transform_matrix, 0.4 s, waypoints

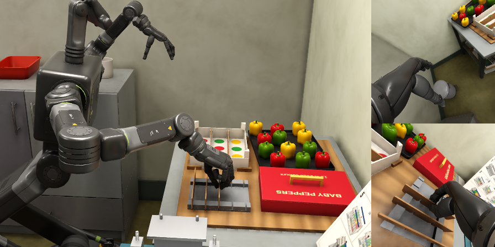R 516 -339 853, 9 -1 -100, 99 -6 9, 0, tips 15 40 123, 22 52 125, 7 52 123, -10 40 61, -20 36 57. L 323 432 1051, 0 0 -100, -100 0 0, 96, tips 15 12 123, 21 -106 124, 4 -106 125, -13 -107 122, -28 -104 102. Base. Camera 368 -1514 1517, 4 93 -37, 100 -4 1
right matrix: 0.064 0.994 0.091 0.516 0.998 -0.064 -0.005 -0.339 0.001 0.091 -0.996 0.853; gripper: 0.000; thumb: 0.015 0.040 0.123; index: 0.022 0.052 0.125; middle: 0.007 0.052 0.123; ring: -0.010 0.040 0.061; little: -0.020 0.036 0.057
left matrix: 0.000 -1.000 -0.001 0.323 -1.000 0.000 -0.002 0.432 0.002 0.001 -1.000 1.051; gripper: 0.096; thumb: 0.015 0.012 0.123; index: 0.021 -0.106 0.124; middle: 0.004 -0.106 0.125; ring: -0.013 -0.107 0.122; little: -0.028 -0.104 0.102
base: 0.000 0.000 0.000

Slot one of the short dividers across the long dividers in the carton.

right matrix: -0.008 0.996 0.084 0.518 1.000 0.009 -0.001 -0.324 -0.002 0.084 -0.996 0.922; gripper: 0.001; thumb: 0.018 0.061 0.114; index: 0.020 0.041 0.120; middle: 0.005 0.042 0.118; ring: -0.010 0.041 0.061; little: -0.019 0.036 0.058
left matrix: 0.000 -1.000 -0.001 0.323 -1.000 0.000 -0.003 0.432 0.003 0.001 -1.000 1.051
